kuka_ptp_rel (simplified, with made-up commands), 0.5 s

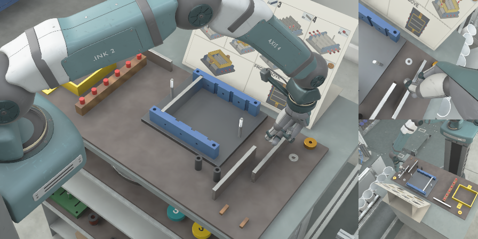R joints 31 68 71 42 -21, 535 -284 79, -60 11 -79, 78 -14 -61, 0, tips 47 52 116, 19 38 112, 6 40 64. Torso joints 835. Base. Camera -243 -622 1079, 52 42 -74, 63 -78 0

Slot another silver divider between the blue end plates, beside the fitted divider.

PTP_REL {A1 0.71, A2 1.22, A3 -1.67, A4 0.32, A5 -1.09}
